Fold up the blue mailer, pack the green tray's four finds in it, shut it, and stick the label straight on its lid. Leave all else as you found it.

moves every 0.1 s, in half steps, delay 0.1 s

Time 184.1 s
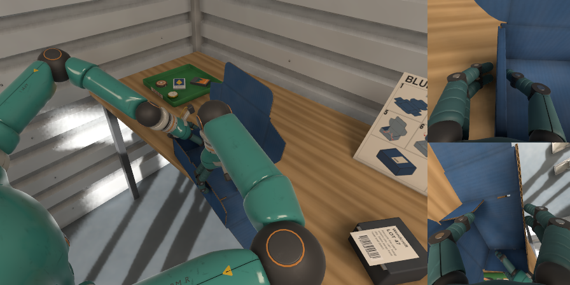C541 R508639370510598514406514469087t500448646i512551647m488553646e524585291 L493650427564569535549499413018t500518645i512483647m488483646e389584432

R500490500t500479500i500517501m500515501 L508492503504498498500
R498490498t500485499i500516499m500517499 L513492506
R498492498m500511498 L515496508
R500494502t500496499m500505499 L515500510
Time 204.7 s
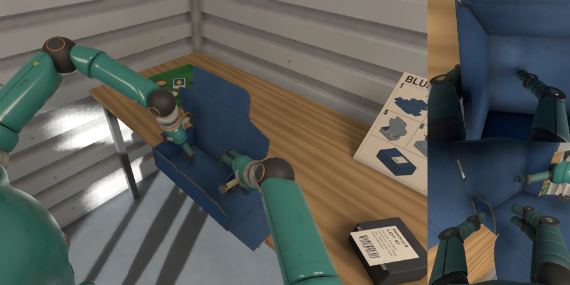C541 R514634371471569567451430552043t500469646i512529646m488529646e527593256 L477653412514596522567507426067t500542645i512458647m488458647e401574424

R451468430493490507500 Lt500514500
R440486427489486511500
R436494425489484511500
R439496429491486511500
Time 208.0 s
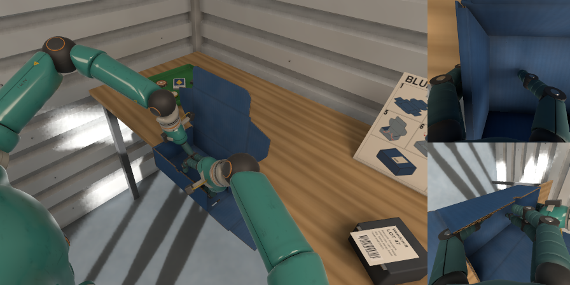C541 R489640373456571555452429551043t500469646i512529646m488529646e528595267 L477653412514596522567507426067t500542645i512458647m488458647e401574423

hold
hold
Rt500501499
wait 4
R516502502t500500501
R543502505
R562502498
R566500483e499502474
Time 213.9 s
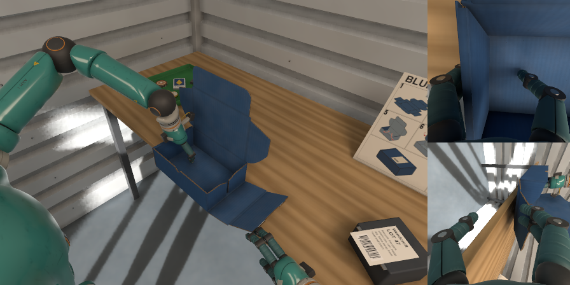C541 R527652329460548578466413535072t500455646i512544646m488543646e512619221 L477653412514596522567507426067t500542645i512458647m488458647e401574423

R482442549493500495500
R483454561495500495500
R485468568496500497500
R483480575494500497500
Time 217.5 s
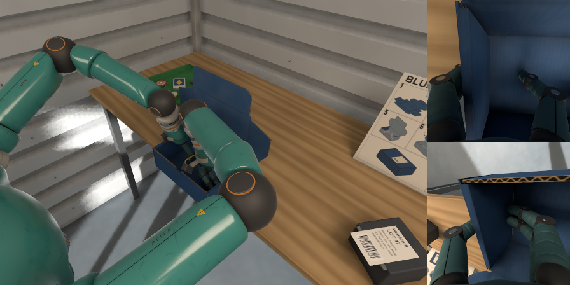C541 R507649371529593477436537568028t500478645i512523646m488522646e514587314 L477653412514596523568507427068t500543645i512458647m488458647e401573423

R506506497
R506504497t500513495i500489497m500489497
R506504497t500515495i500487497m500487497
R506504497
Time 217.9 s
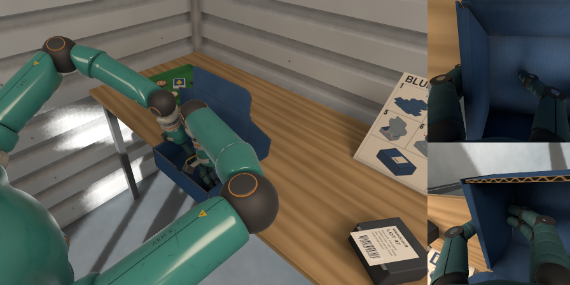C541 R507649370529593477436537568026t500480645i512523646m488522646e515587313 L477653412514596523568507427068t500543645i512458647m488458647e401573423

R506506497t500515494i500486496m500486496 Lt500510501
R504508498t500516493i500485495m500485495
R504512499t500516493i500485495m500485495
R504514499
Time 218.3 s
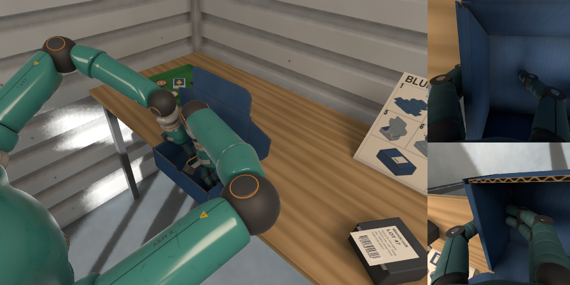C541 R508649369529593477436537568017t500484643i512518645m488518645e515587313 L477653412514596523568507427067t500542645i512458647m488458647e401573423

R504514499t500516494i500487496m500487496
R502512500t500516493m500488496
Rt500517493i500489497m500489497
Rt500516493i500490497m500490497
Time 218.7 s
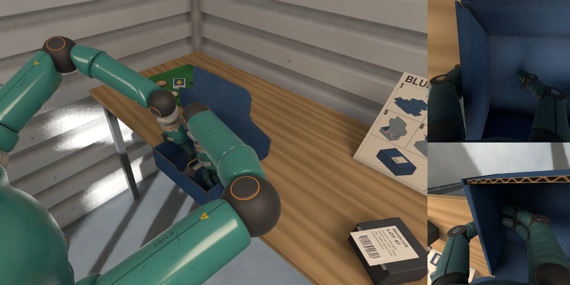C541 R509651369530593477437537568007t500488642i512511644m488511644e515588313 L477653412514596523568507427067t500542645i512458647m488458647e401573423

hold
Rt500513495i500493498m500492498
R500508502t500504498i500498499m500497499
Rt500499500i500501500m500501500
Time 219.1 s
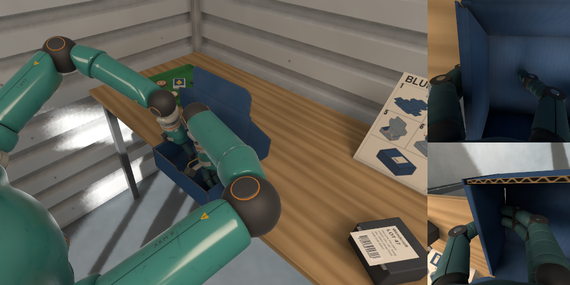C541 R509650369530593477437537568007t500487643i512511644m488511644e515588313 L477653412514596523568507427067t500542645i512458647m488458647e401573423

Rt500498500i500502500m500502500
Rt500498500i500504500m500504500
Rt500497500i500504500m500504500
Rt500498499
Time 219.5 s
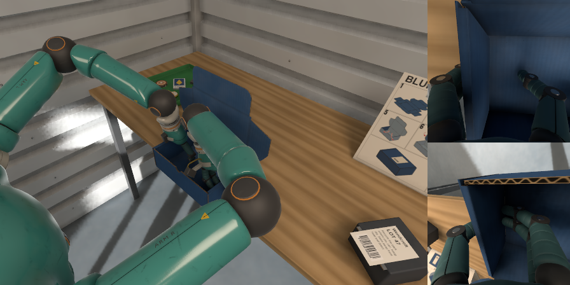C541 R509651369529593477436537568012t500484643i512514644m488514644e515588313 L477653412514596522568507427067t500542645i512458647m488458647e401573423

Rt500498500i500503500m500503500
Rt500497501i500504501m500505501
Rt500496502i500505502m500505502
Rt500495502i500505502m500505502
hold
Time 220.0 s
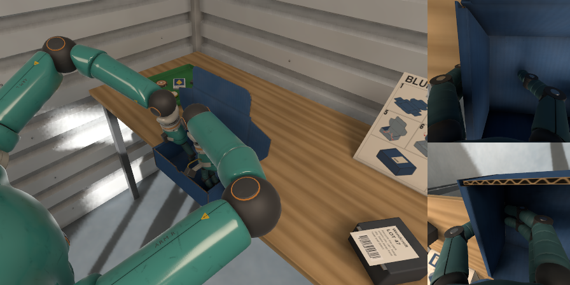C541 R508651369529593477436537567024t500479644i512520646m488520646e515588313 L477653412514596522568507427067t500542645i512458647m488458647e401573423

hold
hold
Rt500499500i500501500m500501500
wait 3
R508486503511500511500 Lt500511502
R517470504521498522500
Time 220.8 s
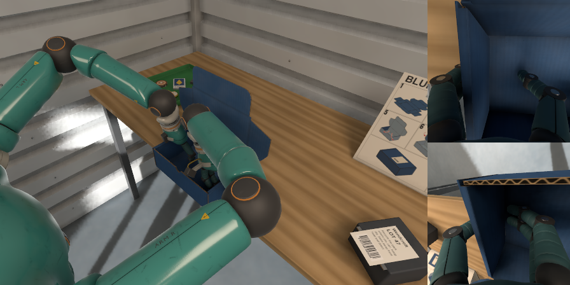C541 R509650369527594480435533569028t500477645i512522646m488522646e516588311 L477653412514596522568507427067t500542645i512458647m488458647e401573423

R521462503526498527500
R519462506526500529500t500498500i500502500m500502500
R519460506523500525500
R519458506518500518500 Lt500511500
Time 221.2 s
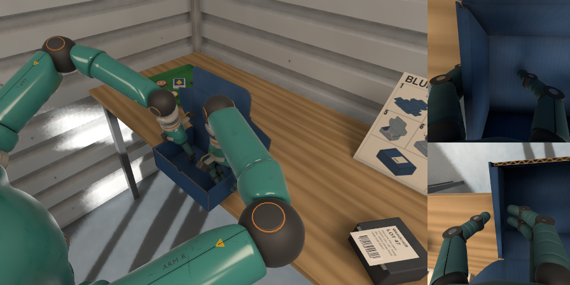C541 R512641370507600498431506572031t500475645i512523646m488523646e522587299 L477652412515596522568507427067t500542646i512458647m488458647e401573423

R517454504509500511500
R518456502e495476495
R522474495
R520494485
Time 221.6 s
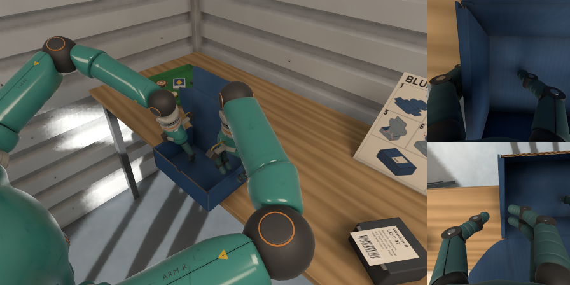C541 R516633370503600503431500572032t500475645i512524646m488524646e522584296 L477653412515596522568507427068t500542645i512458647m488458647e401574423

R517510488
R508516497
R502518502
R500518502
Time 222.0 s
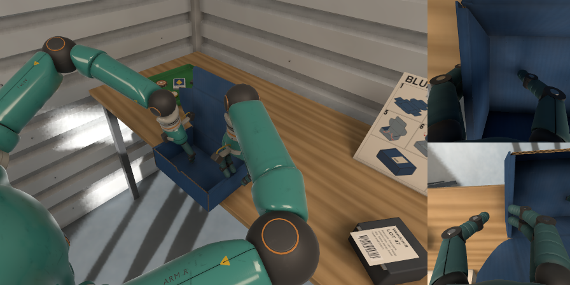C541 R517634369503600503431500572032t500475645i512524646m488524646e523585294 L477653412514596522568507427067t500542645i512458647m488458647e401573423

hold
R504516499i500502502m500502501
Ri500503502
hold
Ri500504502
R504522499m500503501
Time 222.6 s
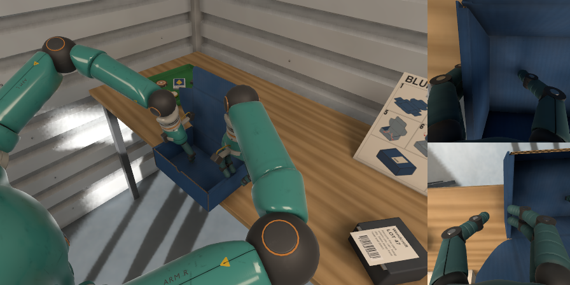C541 R517634369502600503431499572031t500475645i512523645m488523646e523585294 L477653412514596523568507427068t500542645i512458647m488458647e401574423

R504528499i500504503 Lt500510500
R504534499i500505503
R506538497m500504502
R506538497i500506504
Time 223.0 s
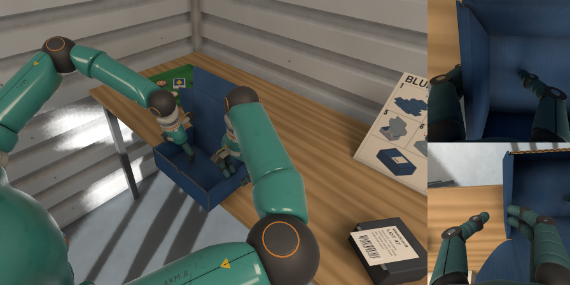C541 R517635369502600504431498572031t500475645i512522645m488523646e523585293 L477653412514596523568507427068t500543645i512458647m488458647e401574423

Rm500505502
Ri500507505
Ri500508505m500506502
Ri500509505 Lt500509501
Rm500507503
Ri500510506
Rm500507503
Ri500510506m500507503 L500522498t500509502
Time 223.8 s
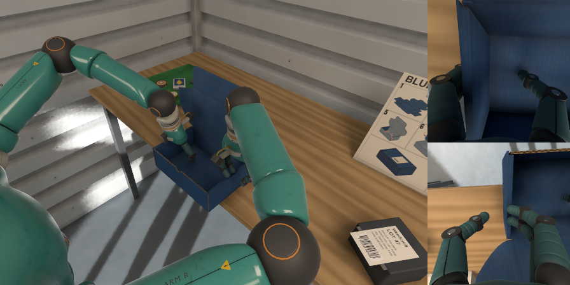C541 R517635369501600505431497572031t500475645i512523646m488523646e524586293 L477653412514596523568507427068t500543645i512458647m488458647e401574423

Rm500507502 L498508500
Ri500511505m500507502 L498486500
Ri500512505m500501499 L500452500
Ri500513505m500496498 L502418502t500498500
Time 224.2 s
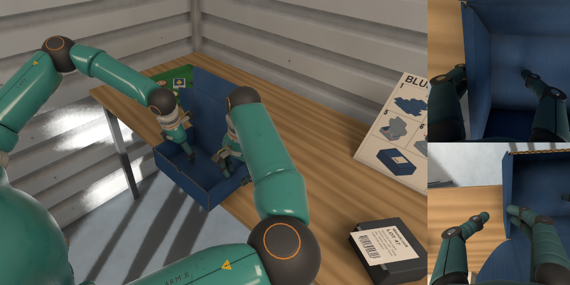C541 R517635369500600505431497572034t500475645i512522646m488529649e523586293 L476648412512596524567509427076t500551647i512458647m488458647e401571422

Ri500513505 L500412502500496502500t500494499
Ri500514505m500497499 L500422502498488500500t500498499i500494500m500495500
L500450500496478497500
Ri500515505 L498476500493470495500
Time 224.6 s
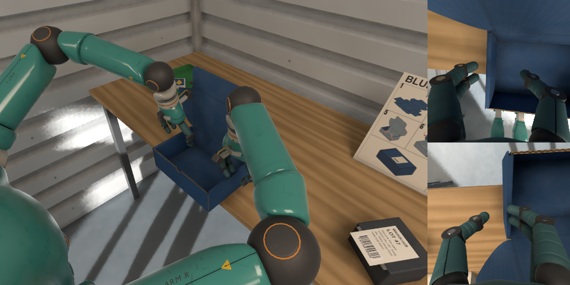C541 R517635369500600505431497572032t500475645i512523646m488525647e523586293 L476631411511597523574508433076t500548646i512454647m488455647e398565421

Rm500499500 L498490498491466495500i500498500
Ri500515505 L498494498493466493500
Ri500516505 L498496498493466493500
L498498498493466493500e494490497
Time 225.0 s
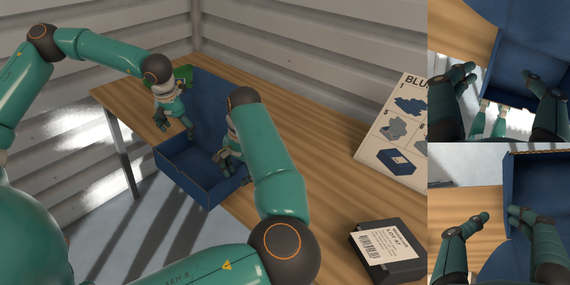C541 R517635369500600505431497572032t500475645i512523646m488525647e523586293 L474629411510597521587501451079t500548646i512452647m488453647e397565421

Ri500516505 L498498498491466495500
Ri500517506 L498498496491466495500
L498500498493466493500
L498500498493468493500
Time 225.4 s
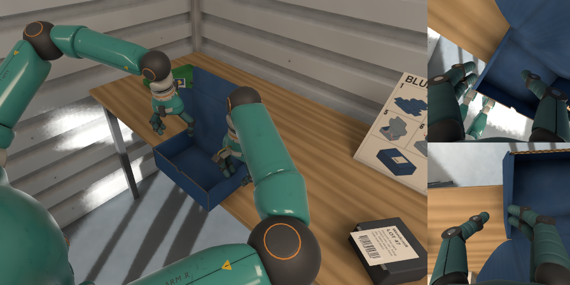C541 R517635369500600505431497572032t500475645i512523646m488525647e523586293 L473628409510598518597494479079t500548646i512452647m488453647e395563420

Ri500518506 L498498498491468493500
L498498498491466493500
L498498498493466495500
Ri500519506 L498498498493466495500
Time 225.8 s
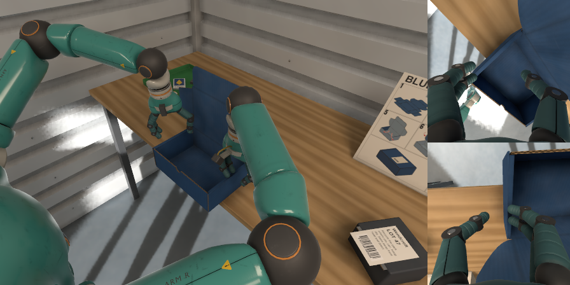C541 R517635369500600505431497572032t500475645i512523646m488525647e523586293 L472627409511598515599488504079t500548646i512452647m488453647e393563421

L498498496491466493500
L498498498491468493500e491508507
L500500500496480497500
Ri500520506
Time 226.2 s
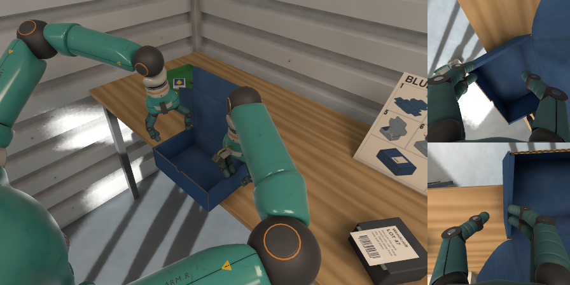C541 R517635369500600505431497572032t500475645i512524646m488525647e524586293 L471626408513598512595484526079t500548646i512452647m488453647e391563422

hold
Ri500520505
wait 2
Ri500520505 L504504503
L505504505
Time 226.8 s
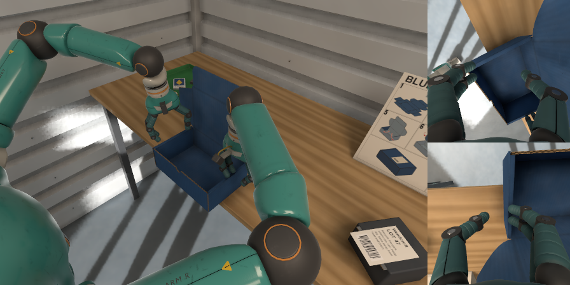C541 R517635369500600505431497572033t500475645i512524646m488525647e524586293 L471626408513598512595484526079t500548646i512452647m488453647e392563422

hold
hold
hold
R502526504 L474488530504492503500
R503512508i500510504 L445474555509482507500
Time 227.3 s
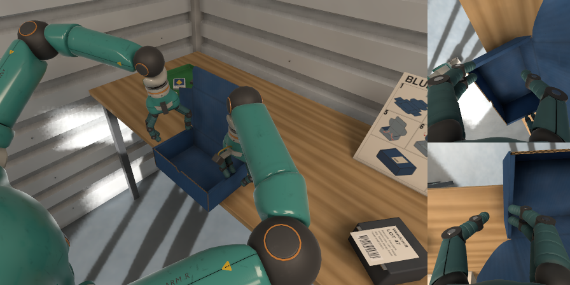C541 R517635369500600505431497572033t500475645i512525647m488525647e523586293 L470626408512598513595485527079t500548646i512452647m488453647e390563422

R494504515t500503499i500498500m500496499 L432470567511478507500e448510521
R486500520t500508498i500487496m500493498 L434472569511478509500t500504500i500496500m500496500e452518522
R484510516t500514496i500480493m500489497 L441474574513476508500t500513500i500488500m500487500
R485528508501500496500t500519493i500480493m500485495 L448474579513474510500t500517500i500483500m500480500
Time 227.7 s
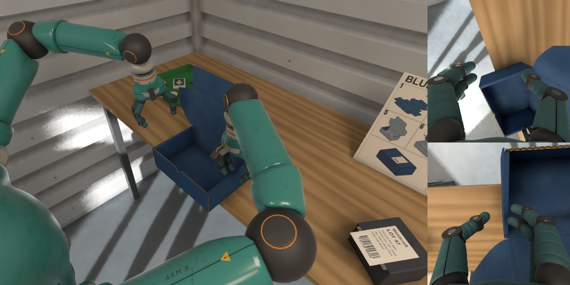C541 R516635372502600502431500572025t500479644i512522647m488520646e522586297 L456619424504597522590487541082t500550646i512451647m488451647e379565426

R486542502t500497502i500500501m500502502 L456478584515472510500i500484500m500484500
R490546501502500498500t500496503i500501502m500502502 L463484589515472510500t500509500
R494534501t500496503 L465486591515472510500t500506499
R498512500t500504499i500497499m500497499 L468486585513474510500e504496498
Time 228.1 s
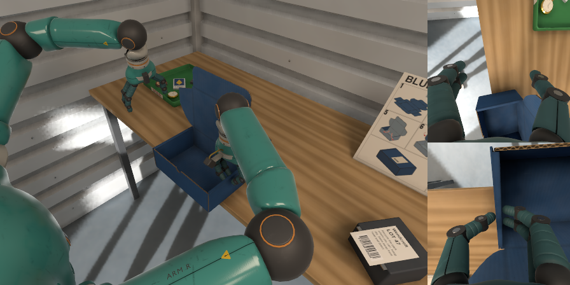C541 R513643372504600503430500572016t500483644i512516646m488516646e523589297 L446615443491594532581488558116t500567646i512433647m488433647e376565427

Rt500506499i500495499m500495499 L480490551509484507500t500501500
Rt500501502i500497501m500497501 L494498517
Rt500500502
R500502500t500495501i500503501m500498501 L500502498502500500500
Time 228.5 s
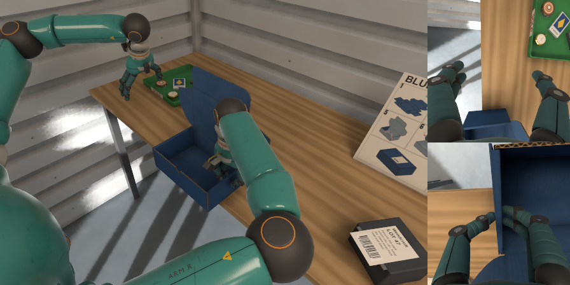C541 R513644372504600504430500572009t500487645i512513646m488513646e523589297 L443613452484592536575488565119t500569646i512432647m488433647e377565426

Rt500496500m500496500 L500500498
Ri500503500m500496500
Rt500501500i500499500m500499500
Rt500510497i500492498m500495498
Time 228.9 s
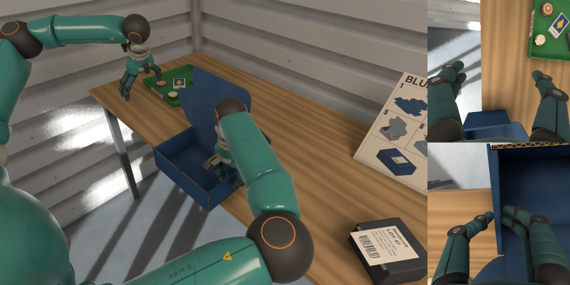C541 R513644372504600504430500572013t500483645i512515646m488511646e523589297 L443613452484592537575487565119t500569646i512432647m488433647e376565426

Rt500518493i500486495m500489495
Rt500520491i500485494m500486493
Rt500516492m500485493
Rt500517492i500487495m500484493 L500500498
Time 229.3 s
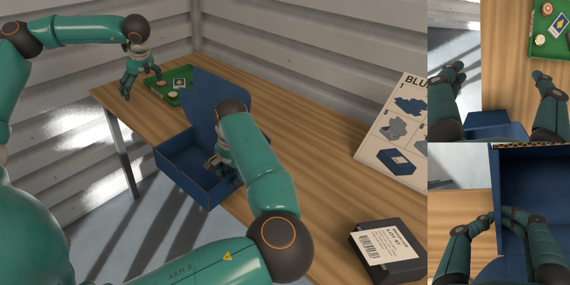C541 R513644372504600504430500572004t500488644i512510645m488510646e523589297 L443613452484592537575487565119t500569646i512432647m488433647e376565426

hold
hold
R500500498
L498500500
B502501500
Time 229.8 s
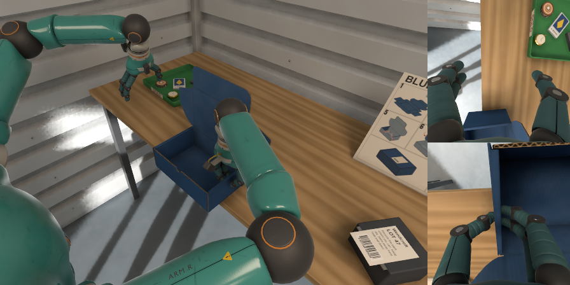C541 R513644372504600504430500572004t500488644i512509645m488509646e523589297 L443613452484592537575487565119t500569646i512432647m488433647e376565426

L500500500 B507505500
R500500502 B515510499
B524516499
B531522499
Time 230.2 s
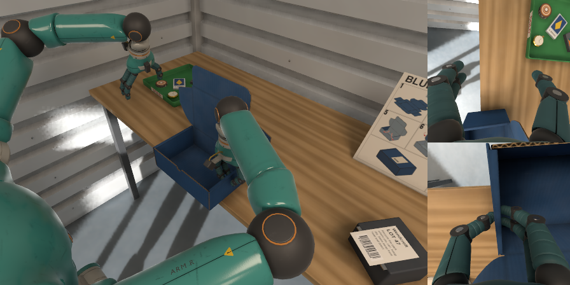C541 R514644377504600504430500572004t500488644i512509645m488509646e525589303 L444612456485592537575487564119t500569646i512432647m488433647e378565433

B538527499
B543530499
B547532498
B549534498
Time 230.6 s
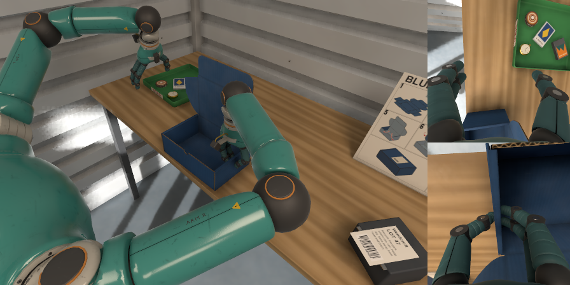C541 R519644397504600504431500572004t500488644i512509645m488509646e529589325 L449613477485592537575487564119t500569646i512432647m488433647e383565455

B551535498
B550535498
B548534498
B545532499
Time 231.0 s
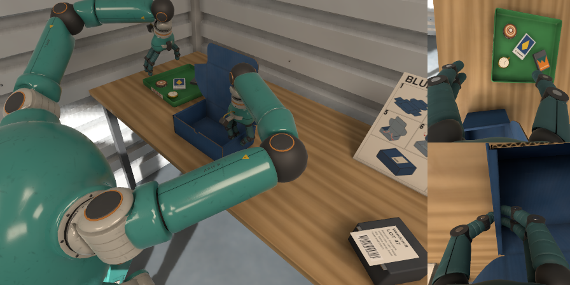C541 R525644423504600503431500573004t500488644i512509645m488509646e535589350 L456613503485592537576487564119t500569646i512432647m488433647e390565481

B541528499
B535524499
B528520499
B521515499
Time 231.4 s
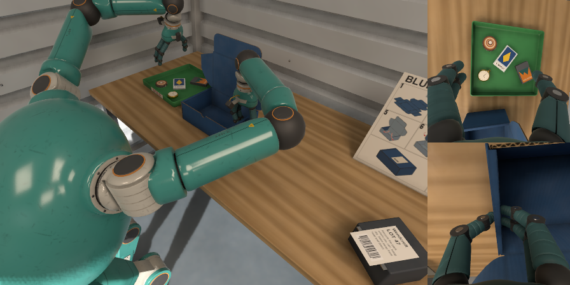C541 R530644443504600503431500573004t500488644i512509645m488509646e539589369 L461613524485592537576487564119t500569646i512432647m488433647e395565500

B513509499
hold
hold
hold
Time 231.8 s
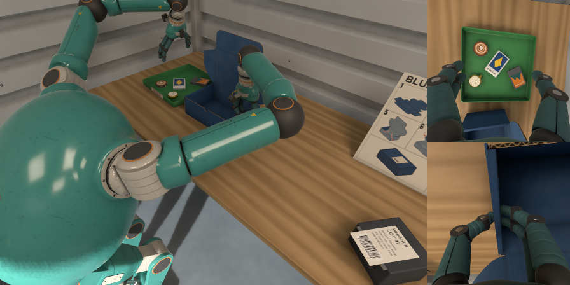C541 R532644448504600503431500573004t500488644i512509645m488509646e540589372 L463613529485592537576487563119t500569646i512432647m488433647e396565504

hold
hold
hold
hold
